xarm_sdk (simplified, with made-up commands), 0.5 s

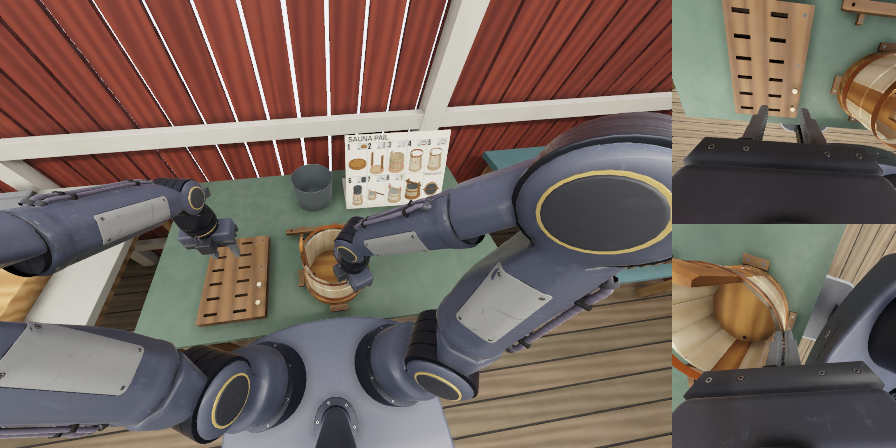R 264 -77 179, 2 0 -100, -94 -35 -2, 2. L 359 245 238, 0 0 -100, 0 -100 0, 45. Base. Camera 43 -9 771, 57 -7 -82, -13 -99 0
right.set_servo_cartesian([264.2, -77.1, 179.1, -178.9, -0.4, -69.7])
right.set_gripper_position(13)
left.set_servo_cartesian([358.5, 245.4, 237.8, 179.9, -0.1, 0.3])
left.set_gripper_position(350)
base.move(0.0, 0.0, 0.0)

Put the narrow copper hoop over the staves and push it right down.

right.set_servo_cartesian([267.7, -75.5, 172.0, -186.5, -0.2, -69.6])
right.set_gripper_position(0)
left.set_servo_cartesian([358.7, 245.4, 237.7, 179.9, -0.1, 0.3])
